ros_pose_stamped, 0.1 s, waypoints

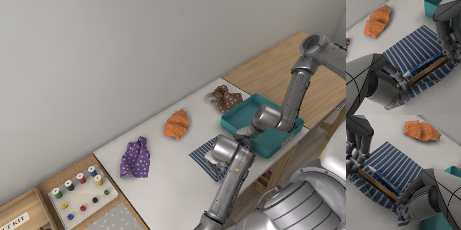R 422 -89 857, -33 8 -94, 94 10 -32, 0, tips 18 49 133, 25 60 136, 6 58 135, -11 54 132. L 422 54 857, -33 -9 -94, -94 11 32, 0, tips 18 -48 132, 25 -61 135, 6 -58 134, -11 -55 131. Base. Camera 46 549 1783, 58 -41 -70, -62 -79 -5
right_pose: {position: {x: 0.4224, y: -0.0887, z: 0.8571}, orientation: {x: -0.665, y: -0.726, z: 0.082, w: 0.152}}
right_gripper: {position: 0.0000}
right_thumb: {thumb_x: 0.0184, thumb_y: 0.0487, thumb_z: 0.1328}
right_index: {index_x: 0.0254, index_y: 0.0597, index_z: 0.1359}
right_middle: {middle_x: 0.0063, middle_y: 0.0581, middle_z: 0.1350}
right_ring: {ring_x: -0.0109, ring_y: 0.0539, ring_z: 0.1318}
left_pose: {position: {x: 0.4220, y: 0.0537, z: 0.8569}, orientation: {x: 0.663, y: -0.728, z: -0.079, w: 0.156}}
left_gripper: {position: 0.0000}
left_thumb: {thumb_x: 0.0183, thumb_y: -0.0482, thumb_z: 0.1322}
left_index: {index_x: 0.0245, index_y: -0.0612, index_z: 0.1353}
left_middle: {middle_x: 0.0058, middle_y: -0.0585, middle_z: 0.1343}
left_ring: {ring_x: -0.0108, ring_y: -0.0553, ring_z: 0.1312}
base: {forward: 0.0000, left: 0.0000, turn_left: 0.000}

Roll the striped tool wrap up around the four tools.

right_pose: {position: {x: 0.4295, y: -0.0892, z: 0.8584}, orientation: {x: -0.663, y: -0.722, z: 0.100, w: 0.172}}
right_thumb: {thumb_x: 0.0193, thumb_y: 0.0645, thumb_z: 0.1256}
right_index: {index_x: 0.0226, index_y: 0.0465, index_z: 0.1306}
right_middle: {middle_x: 0.0061, middle_y: 0.0534, middle_z: 0.1329}
right_ring: {ring_x: -0.0110, ring_y: 0.0538, ring_z: 0.1318}
left_pose: {position: {x: 0.4289, y: 0.0537, z: 0.8590}, orientation: {x: 0.661, y: -0.724, z: -0.096, w: 0.175}}
left_thumb: {thumb_x: 0.0194, thumb_y: -0.0624, thumb_z: 0.1261}
left_index: {index_x: 0.0226, index_y: -0.0493, index_z: 0.1304}
left_middle: {middle_x: 0.0058, middle_y: -0.0549, middle_z: 0.1329}
left_ring: {ring_x: -0.0109, ring_y: -0.0570, ring_z: 0.1312}
base: {forward: 0.0004, left: 0.0005, turn_left: 0.000}
